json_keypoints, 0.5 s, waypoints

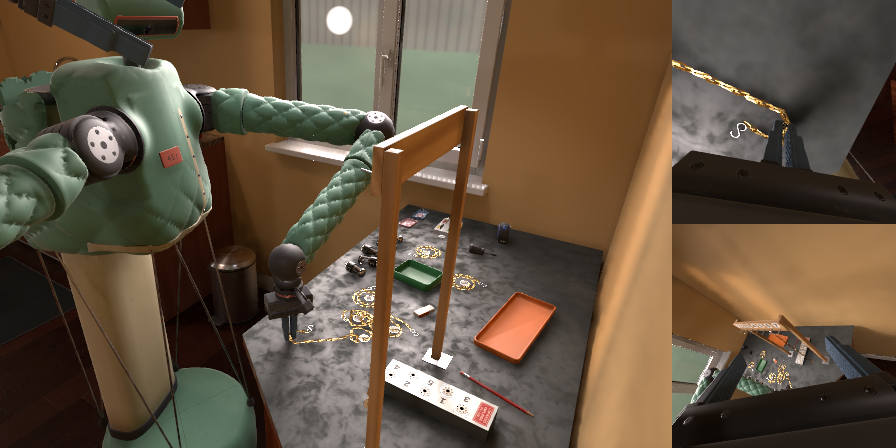R 513 -578 743, 78 37 -50, 17 -90 -40, 110. L 488 -156 18, 0 0 -100, -82 -57 0, 6. Camera 785 -998 749, -19 88 -43, 98 22 2
{"right": {"points": [419.5, -622.1, 802.9, 502.2, -519.2, 768.4, 524.4, -636.4, 716.9]}, "left": {"points": [488.2, -155.2, 137.7, 477.2, -163.1, 17.8, 498.6, -148.2, 17.6]}}

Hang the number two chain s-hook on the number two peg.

{"right": {"points": [419.4, -622.2, 802.8, 502.2, -519.3, 768.3, 524.4, -636.6, 716.9]}, "left": {"points": [456.3, -169.1, 135.1, 448.4, -174.4, 15.0, 465.0, -163.1, 15.1]}}
